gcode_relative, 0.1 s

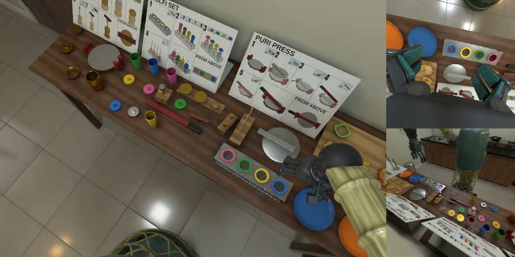R 677 -208 262, 0 0 -100, 0 100 0, 112. Base. Camera 370 -51 1043, 29 24 -93, 62 -78 -1

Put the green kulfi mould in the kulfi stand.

G91 G1 X-0.2 Y1.2 Z-0.4 A0.0 B0.0 C0.0 S112.0
M100 (base) 3.7 0.1 3.0
